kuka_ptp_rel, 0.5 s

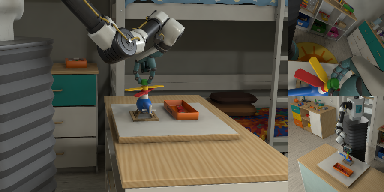R joints 30 26 78 62 -106 -79, 466 -322 172, 1 0 -100, 8 100 0, 22, tips 15 29 124, 24 65 125, 6 66 125, -10 40 62, -21 39 56. Torso joints 453. Base. Camera -952 -856 419, 92 35 -20, 36 -93 2

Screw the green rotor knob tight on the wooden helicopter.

PTP_REL {A1 -17.24, A2 2.24, A3 22.39, A4 -14.81, A5 24.81, A6 49.13}
GRIP(7.5)
SET_thumb({thumb_x 0.8, thumb_y 0.9, thumb_z 0.1})
SET_middle({middle_x -0.2, middle_y 0.0, middle_z 0.2})
SET_ring({ring_x 0.2, ring_y 0.8, ring_z -4.0})
SET_little({little_x -0.8, little_y 0.6, little_z -2.5})
